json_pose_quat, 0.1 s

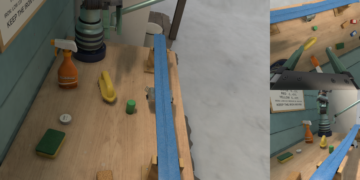R 280 134 285, 31 15 -94, 88 -41 22, 80. Camera 1119 184 735, -76 6 -64, -4 99 14
{"arm": {"position": [0.280, 0.134, 0.285], "rotation": [0.023, 0.822, 0.543, 0.172], "gripper": 0.080}}

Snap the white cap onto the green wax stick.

{}
